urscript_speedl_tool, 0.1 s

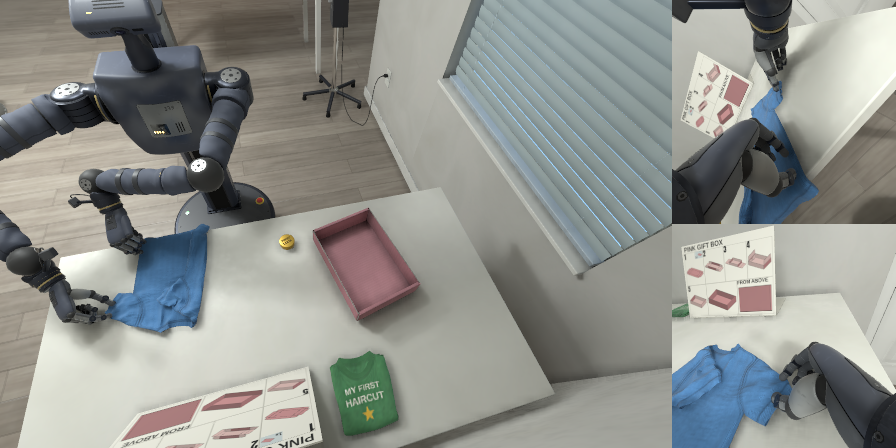R -591 874 249, 69 72 9, 15 -3 -99, 9, tips 15 30 124, 16 64 126, 6 44 74, -10 40 66, -22 39 59. L -569 876 448, 35 94 1, -12 3 99, 9, tips 14 -29 124, 15 -64 125, 7 -43 74, -10 -40 66, -22 -39 60. Base. Camera 1677, 4 85 53, 100 -5 0

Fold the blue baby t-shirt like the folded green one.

speedl(in_tool([-0.022, 0.001, 0.021, 0.00, 0.00, 0.00]), a=5) # right
rq_move(230) # right
set_thumb([0.000, 0.000, 0.000]) # right
set_index([0.000, 0.000, 0.000]) # right
set_middle([0.000, 0.000, 0.000]) # right
set_ring([0.000, 0.000, 0.000]) # right
set_little([0.000, 0.000, 0.000]) # right
speedl(in_tool([0.010, -0.001, 0.025, 0.00, 0.00, 0.00]), a=5) # left
rq_move(230) # left
set_thumb([0.000, 0.000, 0.000]) # left
set_index([0.000, 0.000, 0.000]) # left
set_middle([0.000, 0.000, 0.000]) # left
set_ring([0.000, 0.000, 0.000]) # left
set_little([0.000, 0.000, 0.000]) # left
set_base([0.000, 0.000, 0.00])
